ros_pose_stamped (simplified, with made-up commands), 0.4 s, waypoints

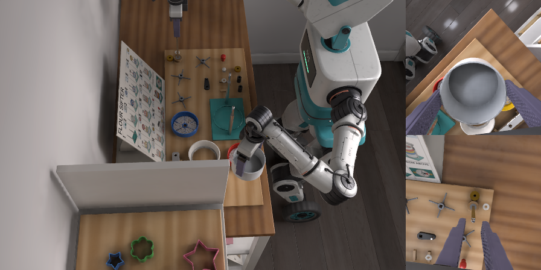R 611 -276 195, 0 0 -100, -3 -100 0, 28. L 382 344 233, 0 -1 -100, 60 80 -1, 109. Base. Camera 602 1020 1569, -5 -50 -86, -100 5 2
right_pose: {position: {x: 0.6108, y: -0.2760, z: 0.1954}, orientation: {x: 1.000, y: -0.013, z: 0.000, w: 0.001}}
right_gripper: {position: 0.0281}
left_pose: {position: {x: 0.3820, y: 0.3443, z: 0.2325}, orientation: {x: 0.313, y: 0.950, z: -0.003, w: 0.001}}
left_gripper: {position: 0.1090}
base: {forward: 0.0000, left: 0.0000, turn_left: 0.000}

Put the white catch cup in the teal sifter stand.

right_pose: {position: {x: 0.6110, y: -0.2763, z: 0.1951}, orientation: {x: 1.000, y: -0.013, z: 0.000, w: 0.001}}
left_pose: {position: {x: 0.3910, y: 0.2688, z: 0.2869}, orientation: {x: 0.325, y: 0.946, z: 0.000, w: 0.001}}
left_gripper: {position: 0.0990}
base: {forward: -0.0001, left: 0.0000, turn_left: 0.000}
